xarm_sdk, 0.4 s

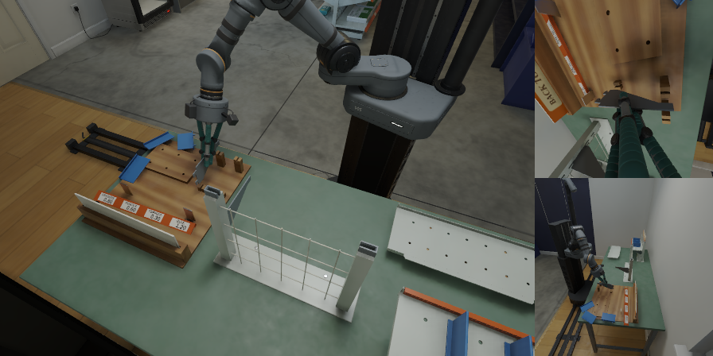R 580 -300 88, 40 11 -91, -63 -68 -37, 7. Base. Camera 958 289 768, -49 -44 -75, -64 76 -3
arm.set_servo_cartesian([580.3, -299.6, 87.7, -158.0, -11.7, -47.7])
arm.set_gripper_position(45)
base.move(0.0, 0.0, 0.0)

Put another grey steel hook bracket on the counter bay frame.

arm.set_servo_cartesian([578.7, -286.6, 122.5, -157.9, -11.8, -47.8])
arm.set_gripper_position(0)
base.move(0.0, -0.1, 0.0)
